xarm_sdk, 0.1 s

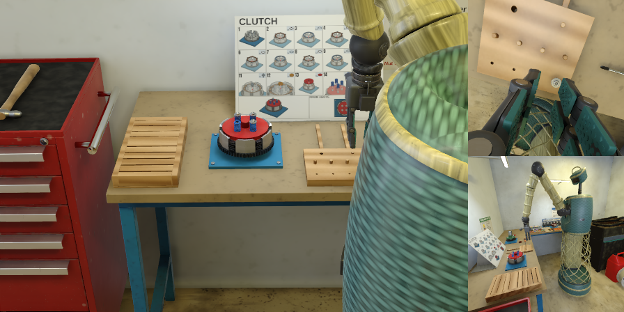R 283 -650 119, 1 1 -100, -95 -32 -1, 25. Base. Camera 103 688 895, 30 -80 -53, -94 -34 -3
arm.set_servo_cartesian([282.6, -649.6, 118.8, -179.4, 0.4, -71.5])
arm.set_gripper_position(193)
base.move(0.0, 0.0, 0.0)

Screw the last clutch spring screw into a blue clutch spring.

arm.set_servo_cartesian([262.7, -648.8, 84.9, -179.6, 0.5, -71.6])
